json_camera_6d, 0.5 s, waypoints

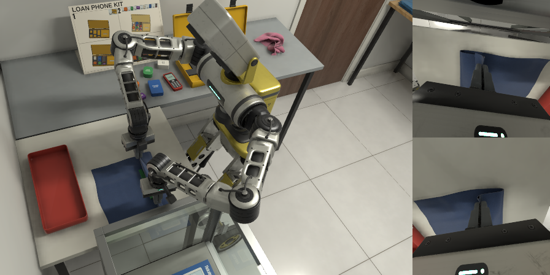R -259 65 1360, -13 64 76, 86 -31 41, 3. L -171 218 1245, -13 64 76, -93 18 -31, 2. Base. Camera 1152, 13 -64 -76
{"right": {"position": [-0.259, 0.065, 1.360], "rotation": [-0.495, -0.703, 0.511, 0.859, -0.307, 0.410], "gripper": 0.003}, "left": {"position": [-0.171, 0.218, 1.245], "rotation": [0.334, 0.750, -0.571, -0.933, 0.176, -0.314], "gripper": 0.002}, "base": [0.000, 0.000, 0.000]}

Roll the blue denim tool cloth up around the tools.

{"right": {"position": [-0.275, 0.073, 1.354], "rotation": [-0.494, -0.703, 0.512, 0.860, -0.305, 0.410], "gripper": 0.022}, "left": {"position": [-0.190, 0.224, 1.242], "rotation": [0.335, 0.747, -0.575, -0.933, 0.176, -0.315], "gripper": 0.022}, "base": [0.000, 0.000, 0.000]}
